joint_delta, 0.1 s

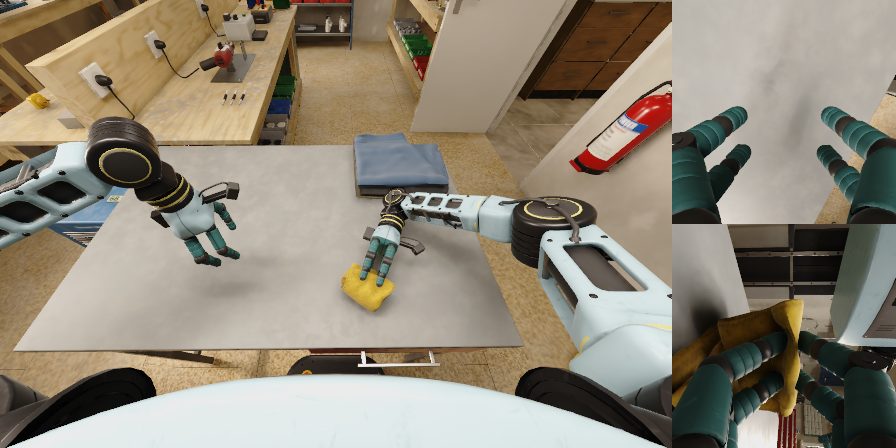R joints 71 26 -111 67 -21 104 55, 308 -77 184, -91 40 -8, -7 3 100, 2, tips 19 -4 128, 19 15 130, -19 12 130, -19 -7 127. L joints 70 75 -64 133 95 -92 77, 357 229 266, 0 -14 -99, -94 -34 5, 58, tips 19 37 131, 19 -37 131, -19 -37 131, -19 38 131. Torso joints 693. Base. Head 0 55. Camera 126 1 661, 57 0 -82, 0 -100 0

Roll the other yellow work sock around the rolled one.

R517482496477470499494498t500521487i500463475m500465476r500529480 L500501500500500500500499t500501499i500499500m500499499r500500500 B500500500
